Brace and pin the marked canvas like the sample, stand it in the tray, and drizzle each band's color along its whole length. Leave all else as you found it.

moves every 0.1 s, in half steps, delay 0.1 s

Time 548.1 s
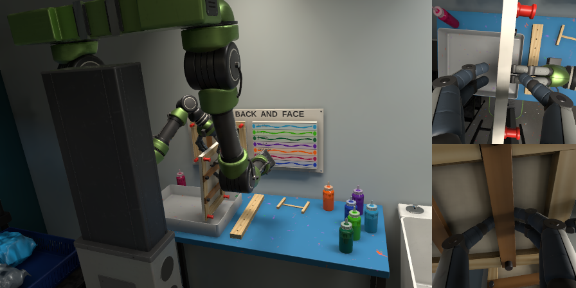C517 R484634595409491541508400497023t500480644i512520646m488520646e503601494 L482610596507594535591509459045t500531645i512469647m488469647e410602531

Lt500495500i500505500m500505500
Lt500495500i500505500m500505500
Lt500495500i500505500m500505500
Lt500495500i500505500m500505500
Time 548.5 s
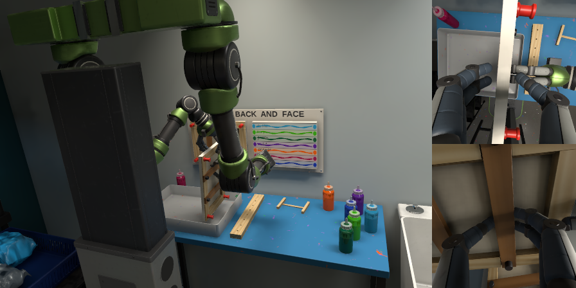C517 R484634595409491541508400497023t500480644i512520646m488520646e503601494 L482611596507594535591508459032t500525645i512475647m488475647e410602531

Lt500495500i500505500m500505500
Rt500536480 Lt500495500i500505500m500505500
Lt500495500i500505500m500505500
Lt500495500i500505500m500505500
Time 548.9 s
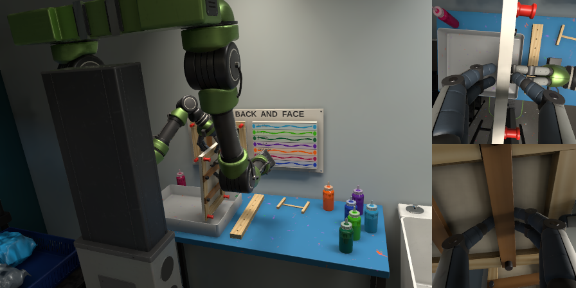C517 R484634595409491541508400497023t500480644i512520646m488520646e503601494 L482611596507594535591509459021t500519645i512481647m488481647e410602531

Lt500495500i500505500m500505500
Lt500495500i500505500m500505500
Lt500499500i500501500m500501500
Lt500484492i500513495m500513495
Lt500469481i500525488m500525488
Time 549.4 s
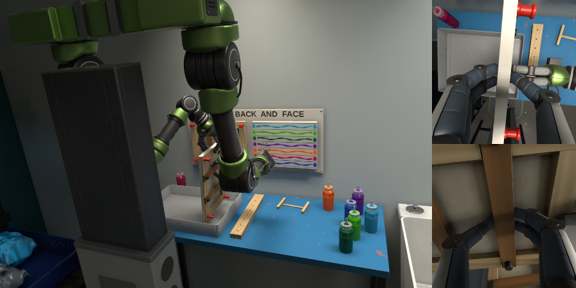C517 R484634595409491541508400497023t500480644i512520646m488520646e503601494 L482611596507594535591509459015t500516646i512484647m488484647e410602531

Lt500460470i500534480m500534480
Lt500463472
Lt500464474
Li500532482
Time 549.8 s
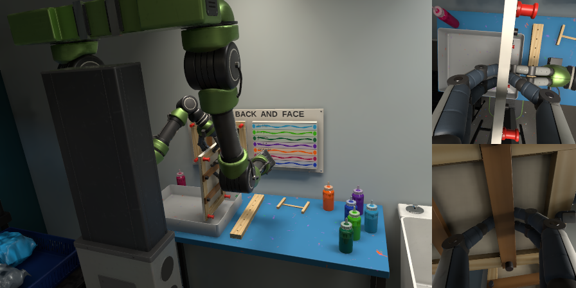C517 R484633595409491541508400497023t500480644i512520646m488520646e503601494 L482611596506594535591509460008t500511643i512486645m488486646e410602531

Lt500465475
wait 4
L499492496
hold
Rt500536481i500467483m500468484
hold
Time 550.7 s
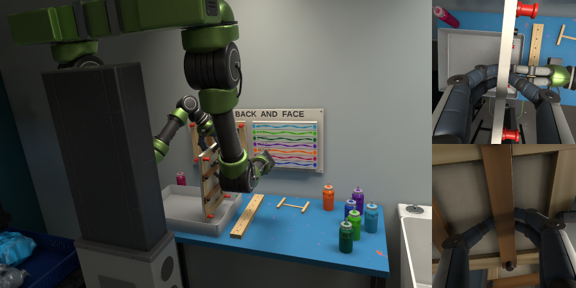C517 R484633595409491541508400497023t500480644i512520646m488520646e503601494 L482611595506594535591509460008t500511643i512486645m488486646e410602531

hold
Rt500519492i500482493m500483493
Rt500500499i500499500m500499500
Rt500499500i500501500m500501500
Rt500497500i500502500m500502500
Rt500497501i500503500m500503500
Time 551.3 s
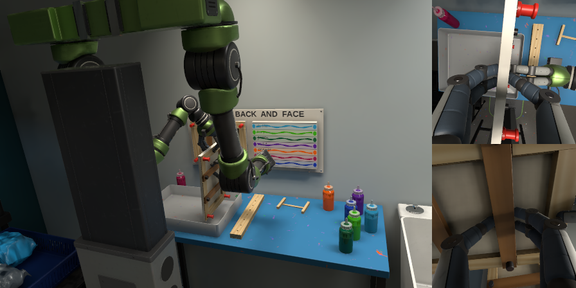C517 R484633595409491541508400497028t500478644i512523647m488523647e503601494 L482610595506594535591509460008t500511643i512486645m488486646e410602531

Rt500491501i500508500m500507500
Rt500486501i500512499m500511500
Rt500485501i500509500m500508500
Rt500487501i500504500 Lt500465476i500533481m500533481
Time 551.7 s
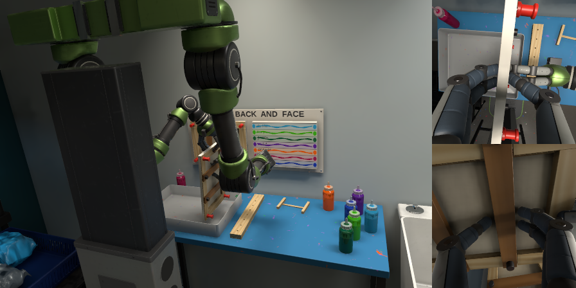C517 R484634595409491541508400497048t500467645i512533647m488532647e503601494 L482610595506594535591509459008t500511643i512486645m488486646e411602531

Rt500491500
R506500496t500494500
R518502489t500497500
R545502477t500499500
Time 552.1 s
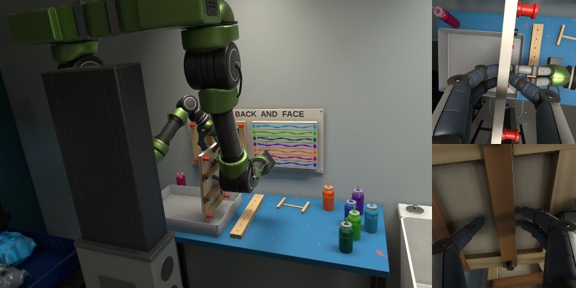C517 R485634595409491541508400497057t500459645i512533647m488533647e504601494 L482610595506594535591509459008t500511643i512487645m488487646e411602531

R577502462t500502500
R605498450t500506500 L489500501501500503500
R623490443t500507500 L477502507505500510500
R628482441 L447510521510500522500
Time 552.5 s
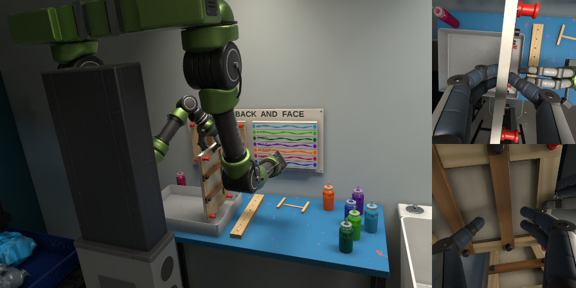C517 R500634588409491541508400497053t500463645i512533647m488533647e508601493 L481611596505593535591510459008t500511643i512486646m488486646e410602531

R624476441 L415518536516500535500
R606478450 L385526549521500547500
R577482462 L368530556525500554500
R548488476 L363534559525500559500t500466477m500533480
